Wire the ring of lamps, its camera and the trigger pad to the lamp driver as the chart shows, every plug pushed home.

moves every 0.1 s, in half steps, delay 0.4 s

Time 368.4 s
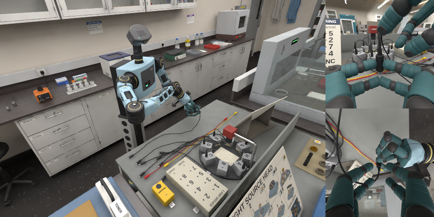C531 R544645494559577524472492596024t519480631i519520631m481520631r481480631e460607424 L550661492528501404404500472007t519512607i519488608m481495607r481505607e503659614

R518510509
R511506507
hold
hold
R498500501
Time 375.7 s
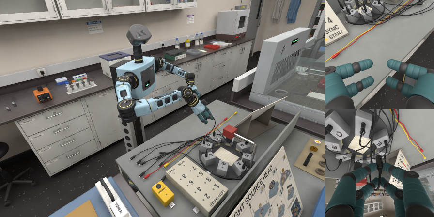C531 R560636441562578497513494599007t518488630i519512631m481504633r481494632e452602421 L554659537506568427401514505022t519519609i519481609m481482609r481519609e517626646

R508512406496522499500t500525485i500462473m500459465r500541466 L517482557544514498500
R510522410494522500500 L517482556544514498500
R510536416496520501500 L517482556544514498500
R508552423496518501500 L517482556544514498500
R505566429496516499500 L517482556544516498500
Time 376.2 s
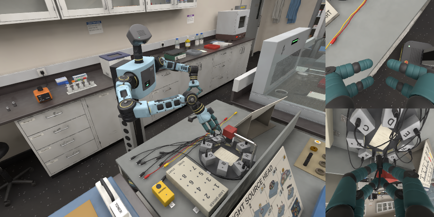C531 R563636417560578485530496595007t518489630i519512631m481504633r481494632e453602421 L558656551502588453403513521022t519519609i519481609m481482609r481519609e523621644

R505572433496516499500 L516482554543516496500e531486473
R504558448497512499500e525514511 L512486542535512497500e525484481
R501532472497508499500 L506490525e516490486
L501496510508502499500e509496490
Rt500522488i500466477m500462470r500538471
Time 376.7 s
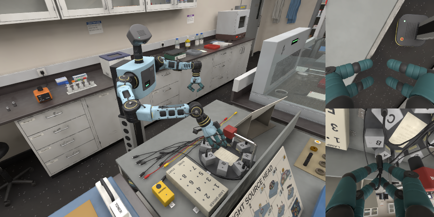C531 R565646398556578474544499590006t518489630i519512631m481504633r481495632e458604423 L562653564499599484406505534022t519519609i519481609m481482609r481519609e530619639

Rt500517492i500473485m500469479r500531480
Rt500511495i500481491m500477486r500523487
R500508500501500497500
R503524497506500492500m500476486
R504536494508500487500t500512495 L498498501
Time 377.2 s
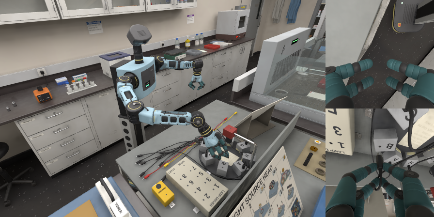C531 R566653391555578470549499587006t518489630i519512631m481504633r481495632e461606424 L564651570500600499408500540022t519519609i519481609m481482609r481519609e533617637

R504540494508500487500
R506532494505500490500
R507524496
R508516497
R506510498
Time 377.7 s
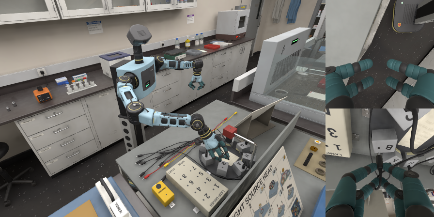C531 R567657390558576472549495587007t518488630i519512631m481504633r481494632e460608424 L564651570500600499408500540022t519519609i519481609m481482609r481519609e533617637

R505506496
R505504496
R505504496
R506504498
R504504499
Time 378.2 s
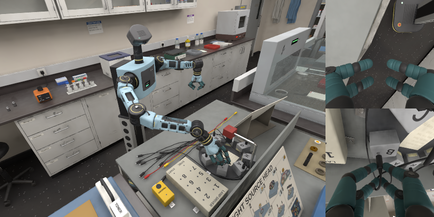C531 R569663389561575474549491587007t518488630i519512631m481504633r481494632e462611426 L564651570500600499408500540022t519519609i519481609m481482609r481519609e533617637

R502506499
R498508501
R496508501t500513494i500479489m500474484r500525485
R494508502t500516493i500475487m500470481r500529482
R496508501t500518491i500472484m500467477r500532478
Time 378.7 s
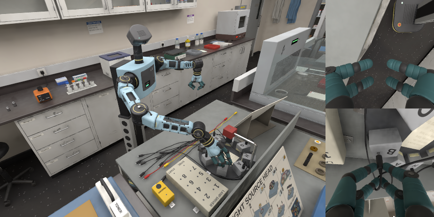C531 R571664388561575474548491587007t518489630i519512631m481504633r481494632e465612427 L564651570500600499408500540022t519519609i519481609m481482609r481519609e533617637

R496508501t500521489i500468480m500464473r500535474
Rt500523487i500465477m500461469r500538470
Rt501525485i500462473m500459464r500541466
Rt501525486m500459465
Rr500540467
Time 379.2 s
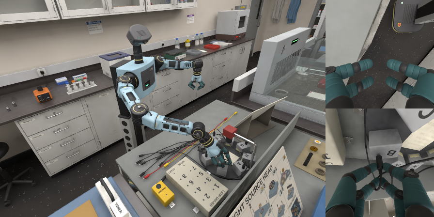C531 R570665388561574474548491587007t518489630i519512631m481504633r481494632e465612427 L564651570500600499408500540022t519519609i519481609m481482609r481519609e533617637

hold
R498510501
R497514499
R499518498
R499522498
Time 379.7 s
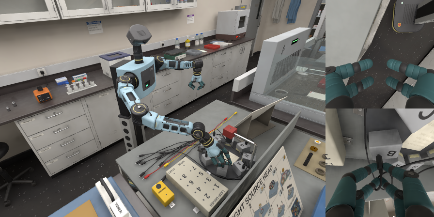C531 R570665388561574474548491587006t518490629i519512631m481504633r481495632e465612427 L564651570500600499408500540022t519519609i519481609m481482609r481519609e533617637

R500522500
hold
R497512499
R496506501
R496500501
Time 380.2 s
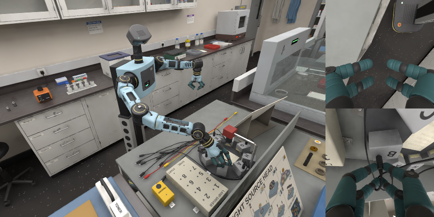C531 R571666388562574474548491587006t518490629i519512631m481504633r481495632e466613428 L564651570500600499408500540022t519519609i519481609m481482609r481519609e533617637

R496496501
R494494502
R494494502
Rt500519490i500469481m500465474r500534475
Rt500515493i500475487m500471481r500528482
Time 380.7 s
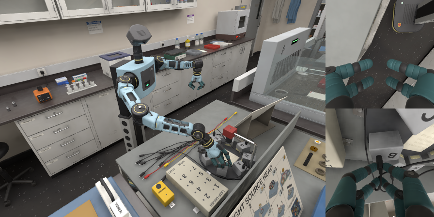C531 R571666388561575474549491587006t518490629i519512631m481504633r481495632e465613428 L564651570500600499408500540022t519519609i519481609m481482609r481519609e533617637

R496496501t500517492i500472484m500467477r500532479
Rt500520490i500468480m500464473r500535475
R497498503t500523488i500465477m500461469r500538471
Rt500525486i500462473m500459465r500541467
hold
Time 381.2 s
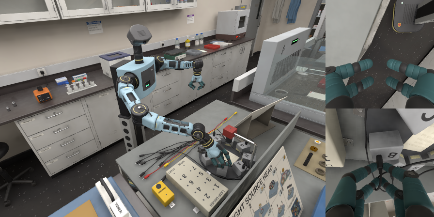C531 R570666388561574474548491587007t519489630i519512631m481504633r481494632e465613427 L564651570500600499408500540022t519519609i519481609m481482609r481519609e533617637

Rt500522487i500465476m500461468r500538470
Rt500519490i500469480m500466474r500533475 L521504489500502500500e516502478
Rt500507497i500484492m500486489r500515490 L559510467500504500500e534504451
Rt500495501i500502499m500509497r500492498 L588516449500506500500e548498429
Rt500491501i500508500m500516498r500485499 L600518441499508498500e551494415
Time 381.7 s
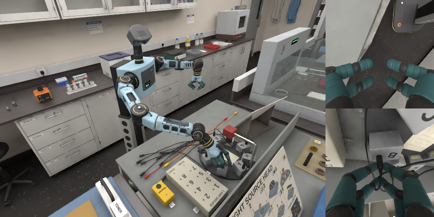C531 R570666388561574474549491587006t519490630i519512631m481504633r481495632e465613427 L564651570500600499408500540022t519519609i519481609m481482609r481519609e533617637

Rt500491501i500509500m500514500 L604516439499508496500e547496408
Ri500507501 L604516439499508496500e541496402
R492498503t500498501i500503501 L581512453501506496500
R489498506i500500501 L544506474
R484492508t500501500i500499500r500498501
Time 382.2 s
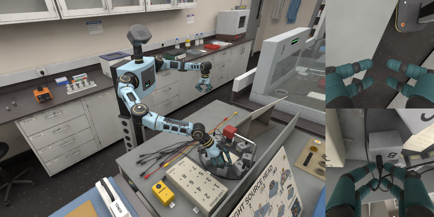C531 R570666388561574473549491587017t519483631i519516630m481514630r481486630e465613427 L580654561498600500410499543022t519519609i519481609m481482609r481519609e540617627

R479484511
R475470513r500500501
R474456515r500501500
R469438515
R463424517
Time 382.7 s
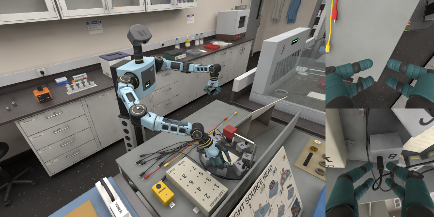C531 R568665389561575473549491587024t519480631i519520631m481520631r481479631e461612426 L593656553500600500411500546022t519519609i519481609m481482609r481519609e546616612

R465432539500494500500
R471454575498484501500
R478476603499478503500e465484491
R482486616499474503500
R485486617499474503500
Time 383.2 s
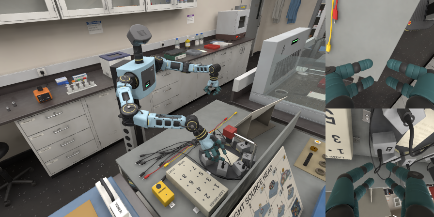C531 R561652393562574474548491587024t519480631i519520631m481520631r481480631e451607421 L593656553500600500411500546022t519519609i519481609m481482609r481519609e546616613

R483488620499474503500
R481488618499474503500
R481488618499472503500
R483488618499474503500
R483488618499474503500
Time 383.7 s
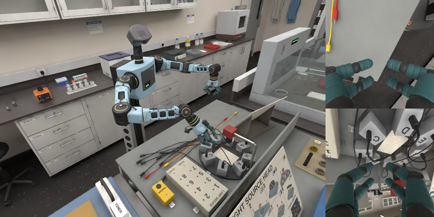C531 R557648415564574482534494594024t519480631i519520631m481520631r481480631e445605420 L593656554500600500411500546022t519519609i519481609m481482609r481519609e546616612

R483490620499474503500
R483488618499472503500
R481488618499472503500
R481488618497474503500e534500506
R481488618496474501500e541496507
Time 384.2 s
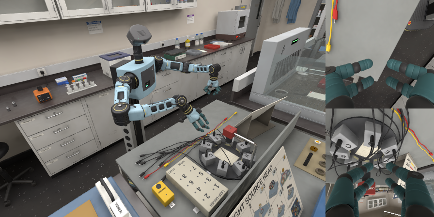C531 R553646441565575493515496599024t519480631i519520631m481520631r481480631e444605419 L593656554500600500411500546022t519519609i519481609m481482609r481519609e546616612

R481488618498474501500
R481488618499474503500
R482488616499474503500
R482488616499474503500
R480488616499474503500
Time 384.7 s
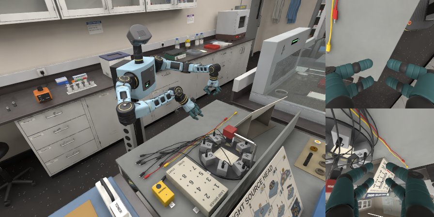C531 R548643471564576506492499600024t519480631i519520631m481520631r481480631e452605421 L593656554500600500411500546022t519519609i519481609m481482609r481519609e546616612

R482490591498480501500
R489494550498488501500
hold
hold
hold
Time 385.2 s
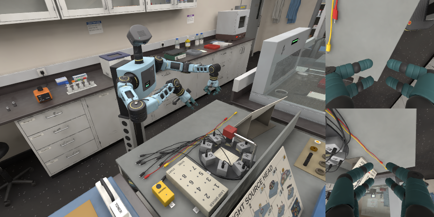C531 R544641494561578516475500597024t519480631i519520631m481520631r481480631e463606425 L593656554500600500411500546022t519519609i519481609m481482609r481519609e546616612

hold
hold
B500501498
B504507490
B510517474
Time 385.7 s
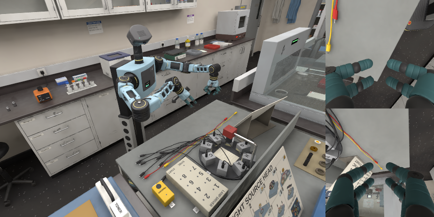C531 R544640498560578518472500596024t519480631i519520631m481520631r481480631e466606427 L593656554500600500411500546022t519519609i519481609m481482609r481519609e546616612

B516527458
B521535445
B525540437
B526542434
B524540437
R494498500 L494496500500500500500 B521535445
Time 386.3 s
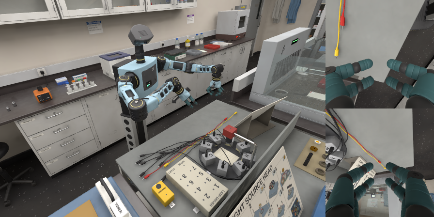C531 R545640495562578513479500598024t519480631i519520631m481520631r481480631e464606430 L599656546501600500415500553022t519519609i519481609m481482609r481519609e557616609

L493496498 B517528456
L493496498 B511518471
B504508488
hold
hold
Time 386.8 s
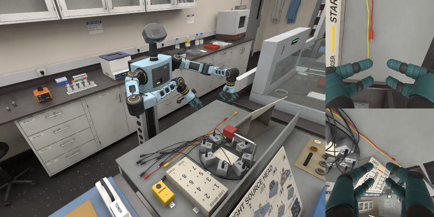C531 R553640486563578498502501600024t519480631i519520631m481520631r481480631e457606441 L617656524500600500430500571022t519519609i519481609m481482609r481519609e589616594

hold
hold
hold
hold
hold
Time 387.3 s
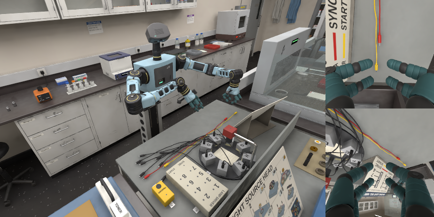C531 R553640484563578495507500600024t519480631i519520631m481520631r481480631e456606444 L619656518500600500433500575022t519519609i519481609m481482609r481519609e596616589

hold
R484500491 L499538503
R477502481500502500500 L501582504
R479502482 L503610503
L503606503
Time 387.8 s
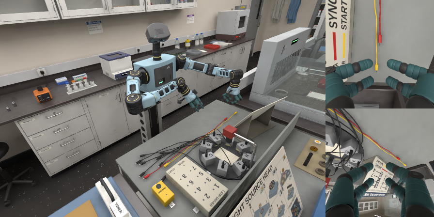C531 R554640484563578495507500600024t519480631i519520631m481520631r481480631e456606444 L620656518500600500433500575022t519519609i519481609m481482609r481519609e596616589

L501572504
L499536504
hold
hold
hold
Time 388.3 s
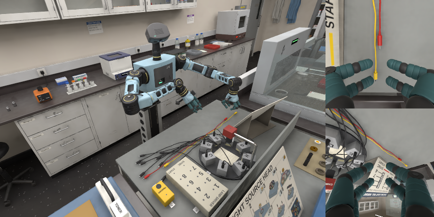C531 R551641481563578495508500600024t519480631i519520631m481520631r481480631e452606444 L620673518499600500433499575022t519519609i519481609m481482609r481519609e594622590

R498498501
L498498501
hold
L498496501
hold
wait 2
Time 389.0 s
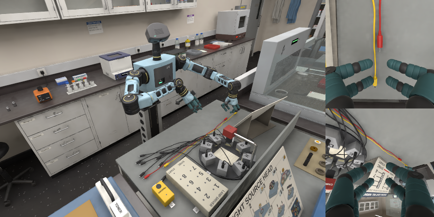C531 R551641481563578495508500600024t519480631i519520631m481520631r481480631e452606444 L621677518500600500433500575022t519519609i519481609m481482609r481519609e594624590

L484520495
L473538488
L468548486
L473546488
L481538494499500498500
L487532500
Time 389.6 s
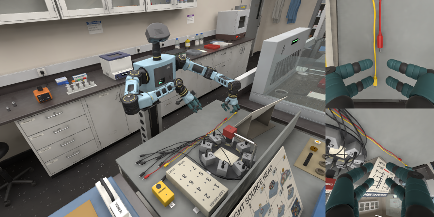C531 R551641481563578495508500600024t519480631i519520631m481520631r481480631e452606444 L620678518500600500433500575022t519519609i519481609m481482609r481519609e593624590

L491522505
L492516507
L491510510
L491508510
L492508509
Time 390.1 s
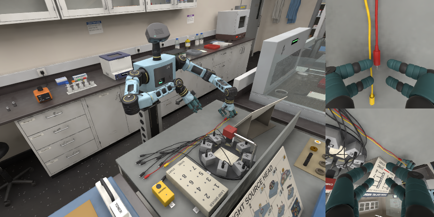C531 R551641481563578495508500600024t519480631i519520631m481520631r481480631e452606444 L615688516500600500433500575022t519519609i519481609m481482609r481519609e591628589

L496510506
hold
hold
Lt500500501r500500501
Li500500501m500499501
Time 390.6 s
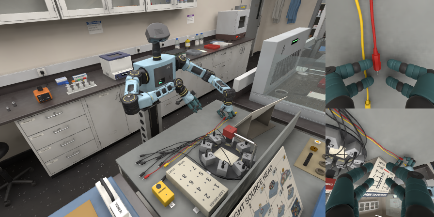C531 R551641481563578495508500600024t519480631i519520631m481520631r481480631e452606444 L613691517501600500433500575022t519519609i519481609m481482609r481519609e591629590

hold
hold
Lt500496501i500505501m500504501r500496501
hold
Lt500495500i500505500m500505500r500495500
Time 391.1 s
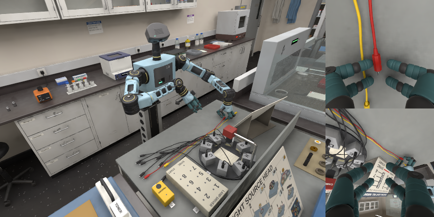C531 R550641481563578495508500600024t519480631i519520631m481520631r481480631e452606444 L613691517501600500433501575021t519519608i519481609m481481609r481519608e591630591

Lt500495500i500505500m500505500r500495500
Lt500495500i500505500m500505500r500495500
Lt500501500i500499500m500505500r500495500
Lt500502500i500499500m500505500r500495500
Lm500505500r500495500
